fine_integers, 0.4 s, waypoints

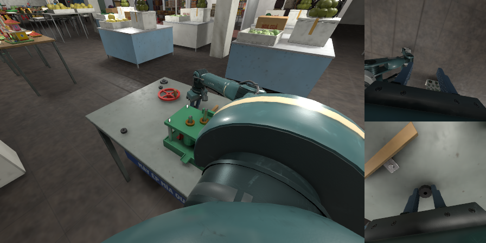R 421 -672 818, 14 -5 -99, 36 93 0, 30. L 299 381 1077, 0 1 -100, 100 2 0, 60. Base. Head -54 41. Camera 78 -69 1308, 44 -61 -66, -81 -58 0
42071,-67218,81785,5524,29402,-358,3048,29894,38080,107675,-21901,-22355,-89,6029,0,0,0,-9489,7194

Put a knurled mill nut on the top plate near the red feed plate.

41604,-65763,87578,512,29885,-11,40,29889,38087,107677,-21901,-22357,-89,6029,6,10,-3,-9478,7194
